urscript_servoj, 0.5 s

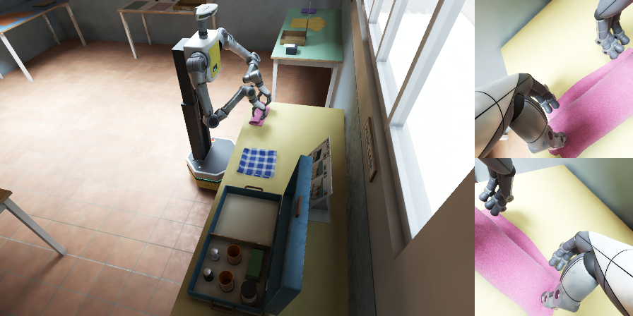R joints 10 17 -41 123 3 -98 40, 467 -106 59, -20 -3 -98, 97 13 -20, 48, tips 13 17 133, 25 81 135, 7 81 135, -11 82 131. L joints 35 37 -72 125 18 -91 80, 467 73 59, -20 2 -98, -97 11 20, 44, tips 14 -20 134, 25 -80 135, 7 -80 135, -12 -80 132. Torso joints 832. Base. Camera 819 -1765 1326, -22 67 -71, 96 26 -5
servoj([0.1766, 0.2908, -0.7175, 2.1468, 0.0528, -1.7186, 0.6972]) # right
rq_move(138) # right
set_thumb([0.013, 0.017, 0.133]) # right
set_index([0.025, 0.081, 0.135]) # right
set_middle([0.007, 0.081, 0.135]) # right
set_ring([-0.011, 0.082, 0.131]) # right
servoj([0.6048, 0.6380, -1.2513, 2.1851, 0.3124, -1.5830, 1.3927]) # left
rq_move(148) # left
set_thumb([0.014, -0.020, 0.134]) # left
set_index([0.025, -0.080, 0.135]) # left
set_middle([0.007, -0.080, 0.135]) # left
set_ring([-0.012, -0.080, 0.132]) # left
set_torso([0.832])
set_base([0.000, 0.000, 0.0000])

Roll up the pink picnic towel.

servoj([-0.0580, 0.3889, -0.8641, 2.3197, -0.2839, -1.4266, 0.7225]) # right
rq_move(141) # right
set_thumb([0.013, 0.019, 0.134]) # right
set_index([0.025, 0.082, 0.135]) # right
set_ring([-0.011, 0.083, 0.131]) # right
servoj([0.4752, 0.6747, -1.4455, 2.3192, -0.2011, -1.5781, 1.4647]) # left
rq_move(141) # left
set_thumb([0.013, -0.019, 0.134]) # left
set_index([0.025, -0.081, 0.135]) # left
set_middle([0.007, -0.082, 0.135]) # left
set_ring([-0.012, -0.082, 0.132]) # left
set_base([0.000, 0.000, 0.0001])
